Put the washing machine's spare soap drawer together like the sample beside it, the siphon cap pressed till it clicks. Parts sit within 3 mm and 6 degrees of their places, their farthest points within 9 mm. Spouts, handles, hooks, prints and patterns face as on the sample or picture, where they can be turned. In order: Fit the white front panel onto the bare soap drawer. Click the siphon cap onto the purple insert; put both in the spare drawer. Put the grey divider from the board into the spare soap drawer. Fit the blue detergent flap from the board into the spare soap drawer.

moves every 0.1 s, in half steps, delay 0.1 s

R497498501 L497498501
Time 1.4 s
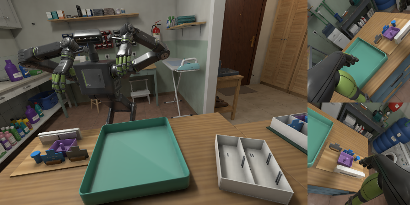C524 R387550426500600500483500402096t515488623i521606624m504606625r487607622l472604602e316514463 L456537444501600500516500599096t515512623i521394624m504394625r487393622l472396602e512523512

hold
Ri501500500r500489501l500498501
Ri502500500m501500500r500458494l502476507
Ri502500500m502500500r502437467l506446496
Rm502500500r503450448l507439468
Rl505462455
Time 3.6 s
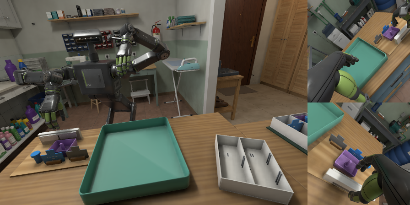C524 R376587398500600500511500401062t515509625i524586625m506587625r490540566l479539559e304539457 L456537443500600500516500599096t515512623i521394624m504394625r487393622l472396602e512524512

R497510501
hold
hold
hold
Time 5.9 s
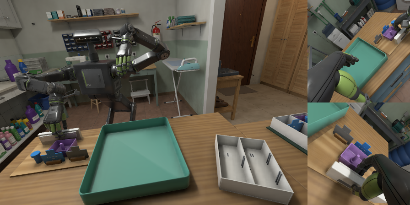C524 R376600398500600500512500401033t515524624i524572625m506572625r490540565l479539559e303546457 L456537443500600500516500599096t515512623i521394624m504394625r487393622l472396602e512523512

Rt503530490i498484496m499486495r500500497
Rt499497501i501496501m500493501r500500501l500500501
Rt500506499i500496500m500497500r500500501l500500501
Rt502519494i499490497m500492497r500501499l501500498
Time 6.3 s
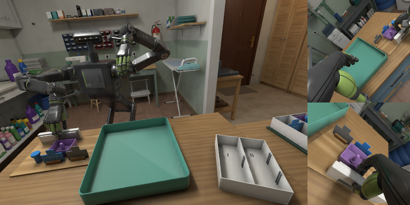C524 R376600398500600500512500401024t516529623i523568625m506568624r490540564l478539558e303546457 L456537443500600500516500599096t515512623i521394624m504394625r487393622l472396602e512523512

R497496501t503533487i498487495m499489495r500500497
R497478501
R498454499499502497500t503531487i498484495m500486495r499500497l501500498
R500430489501512498500l500500498
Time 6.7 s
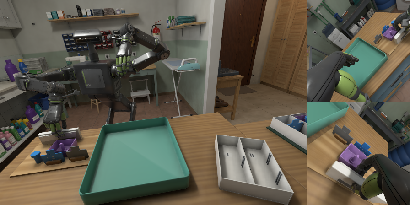C524 R376598398500600500512500401022t515530623i523567625m506567625r491540563l479539556e303545457 L456537443500600500516500599096t515512623i521394624m504394625r487393622l472396602e512524512

R502416479500524500500m500485494r500500497l500500498
R505428472500532500500r500501497l500500498
R505452467500536500500
R503470467500538500500r500501498l500501498
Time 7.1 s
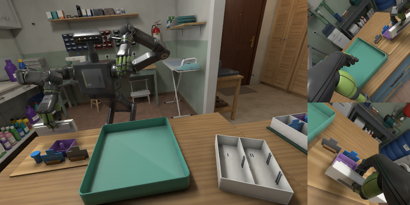C524 R377583393501600500496500400022t516530623i523567625m507567625r490540559l479539554e309537456 L456537443501600500516500599096t515512623i521394624m504394625r487393622l472396602e512524512

R501478466500538500500
R501488466500538500500r500501498
R503496467499536502500
R504502476499528502500l500501499
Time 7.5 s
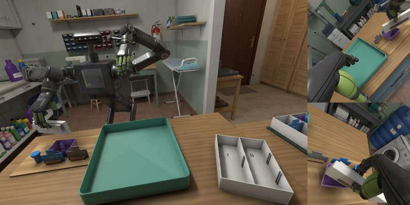C524 R378579385501600500467501406022t516530623i523567625m507567625r490542557l478540552e322534454 L456537443501600500516500599096t515512623i521394624m504394625r487393622l472396602e512523512

R502506486500518500500
R499504493
R498500499498502499500
hold
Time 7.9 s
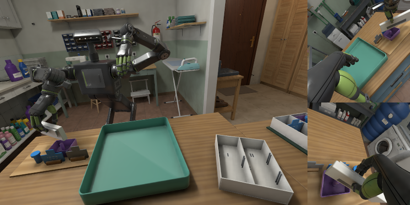C524 R379580381501600501453501412022t516530623i523567625m507567625r490542556l478541551e331535454 L456537443500600500516500599096t515512623i521394624m504394625r487393622l472396602e512523512

hold
R498496504
B500502500
B500506501
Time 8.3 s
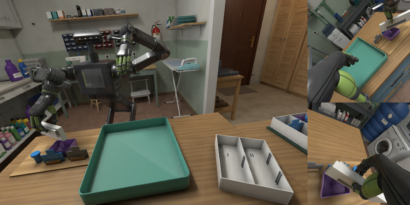C524 R379580381501600500453500412022t516530623i523567625m507567625r490542556l478541551e331535454 L456537443501600500516500599096t515512623i521394624m504394625r487393622l472396602e512523512

B500511502
B500516502
B499520503
B499525504
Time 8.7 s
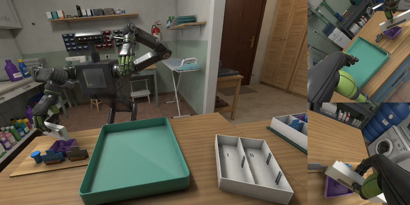C524 R383580380501600500454500411022t516530623i523567625m507567625r490542556l478541551e336535453 L460537443501600500516500599096t515512623i521394624m504394625r487393622l472396602e516524511

B499529504
B500532504
B499535505
B499539506
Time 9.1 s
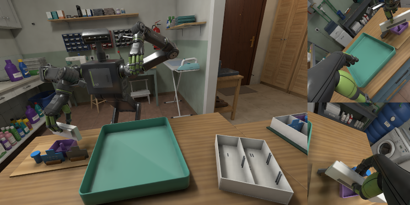C524 R398580378501600500455500411022t516530623i523567625m507567625r490542556l478541551e349535451 L474537442500600500514500599096t515512623i521394624m504394625r487393622l472396602e529524511

B499543506
B499546506
B499549507
B499552507
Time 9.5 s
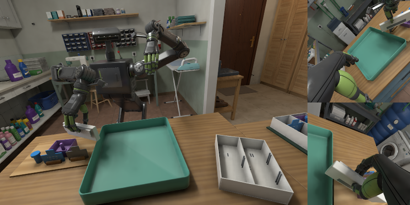C524 R419580376501600500456500410022t516530623i523567625m507567625r490542556l478541551e369535447 L494537441501600500513500599096t515512623i521394624m504394625r487393622l472396602e548524511

B499554508
B498556508
B498557508
B499558508
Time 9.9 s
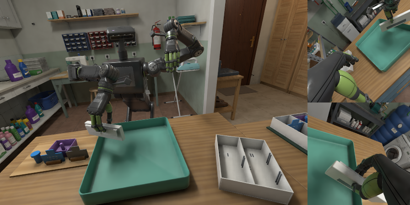C524 R447580373501600500459500409022t516530623i523567625m507567625r490542556l478541551e395535444 L520537440501600500510500599096t515512623i521394624m504394625r487393622l472396602e572524512

B499560509
B498561509
Rt504530487i499484495m498484493r499501499 B498561508
B499561508
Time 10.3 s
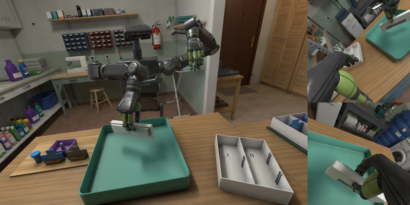C524 R477580371501600500461500408022t516530623i523567625m507567625r490542556l478541551e423535440 L549537440501600500508500600096t515512623i521394624m504394625r487393622l472396602e599523513

B499561509
B498560509
B498559508
B498558508
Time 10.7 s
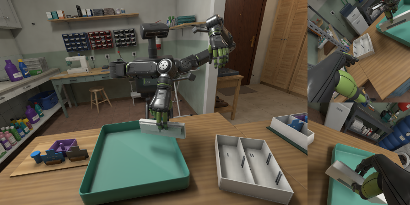C524 R509580370501600500463500407022t516530623i524567625m505567625r489543556l478541551e453535438 L578537441500600500505500600096t515512623i521394624m504394625r487393622l472396602e626523515

B499556508
B499554508
B499552507
B499550507
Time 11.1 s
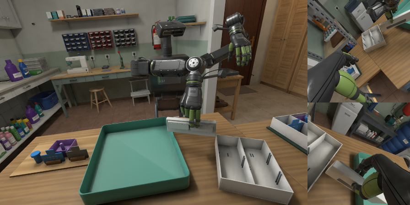C524 R538580370501600500466500406022t516530624i524567625m505567625r489543556l478541551e480535436 L606537443500600500502500600096t515512623i521394624m504394625r487393622l472396602e651523518

B499547507
B499544506
B499541506
B499537505
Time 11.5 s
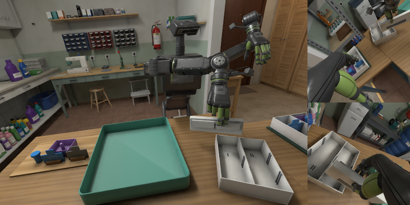C524 R562580370501600500468500405022t516530624i524567625m505567625r489543556l478541551e503535435 L628537444500600500500500600096t515512623i521394624m504394625r487393622l472396602e672523521

B499533505
B499529504
B499525504
B500521503
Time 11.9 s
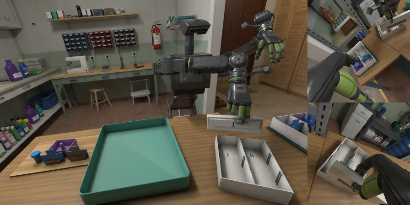C524 R579580371501600500469500405022t516530624i524567625m505567625r489543556l478541551e519535435 L645537446500600500499500600096t515512623i521394624m504394625r487393622l472396602e687523523

B500517502
B500513502
B500508501
Rt502530487m500485493
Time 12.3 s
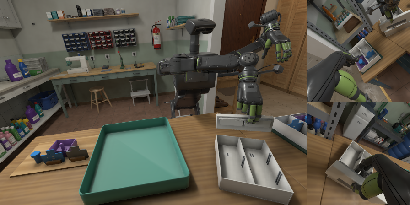C524 R588580371501600500470500405022t516530624i524567625m505567625r489543556l478541551e528535435 L653537447500600500498500600096t515512623i521394624m504394625r487393622l472396602e695523524

hold
hold
hold
hold
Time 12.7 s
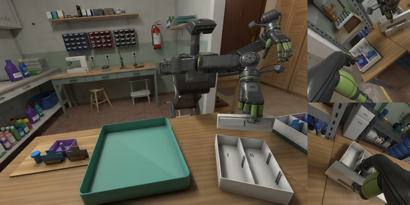C524 R589580371501600500470500405022t516530623i524567625m506567624r489543556l478541551e528535435 L653537447501600500498500600096t515512623i521394624m504394625r487393622l472396602e696523524

R498514506500500504500
R492532510501500509500
R490540509e500526494
R494536504500500504500e502538494
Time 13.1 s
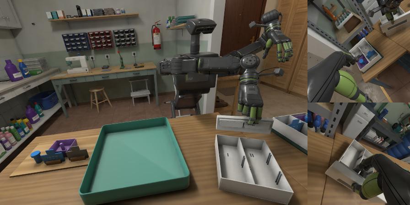C524 R588584372497600500470500405022t516530623i524567625m506567624r489543556l478541551e529537434 L654537447500600500498500600096t515512623i521394624m504394625r487393622l472396602e696523524

R497522503e503528497
Re502508501
hold
hold
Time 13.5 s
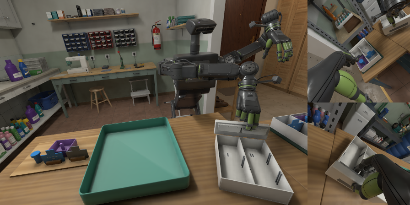C524 R588589373496600501470499405022t516530623i524567625m506567624r489543556l478541551e529542433 L654537447501600500498500600096t515512623i521394624m504394625r487393622l472396602e696523524

hold
R496500498
R495502496
R494504498
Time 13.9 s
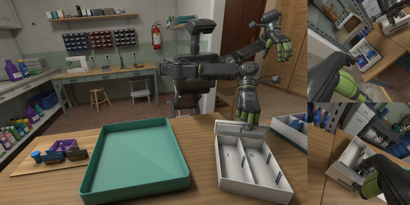C524 R588589372496600500470499405022t516530623i524567625m506567624r489543556l478541551e529542433 L654537447501600500498500600096t515512623i521394624m504394625r487393622l472396602e696523524

R493504497499498497500
R493504497
R494502498
R496504498
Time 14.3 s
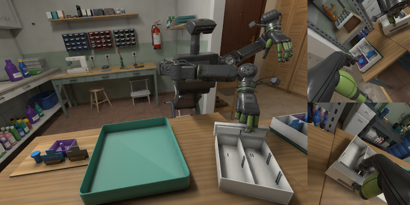C524 R587591371497600500471499404022t516530623i524567625m506567624r489543556l478541551e527543433 L654537447501600500498500600096t515512623i521394624m504394625r487393622l472396602e696523524

R497506501
R499508502
R497508501
R497506501
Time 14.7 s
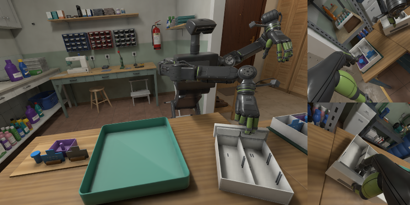C524 R586593371497600500471499404022t516530623i524567625m506567624r489543556l478541551e527544433 L654537447501600500498500600096t515512623i521394624m504394625r487393622l472396602e696523524

R497506501
R499508502
R498508504
R498508504
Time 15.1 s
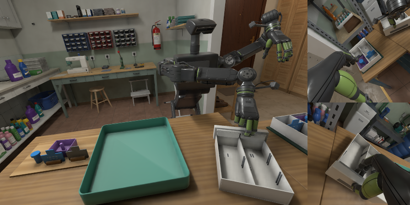C524 R586595371497600500471499404022t516530623i524567625m506567624r489543556l478541551e527545433 L654537447500600500498500600096t515512623i521394624m504394625r487393622l472396602e696523524

R497508501
R497508501
R497510501
R497514501
